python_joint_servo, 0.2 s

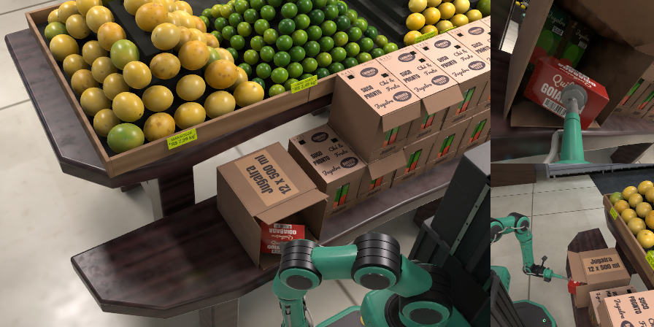R joints 40 53 47 89 76 -88 156, 135 -408 73, -45 -89 -7, -76 35 55, 0. Torso joints 435. Camera 729 324 1484, -35 -57 -75, -87 50 2
arm.servo_j([0.705, 0.927, 0.820, 1.557, 1.327, -1.540, 2.721])
arm.gripper.move(0.000)
torso.move(0.435)

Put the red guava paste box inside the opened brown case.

arm.servo_j([0.863, 0.964, 0.788, 1.559, 1.080, -1.582, 2.712])
torso.move(0.436)
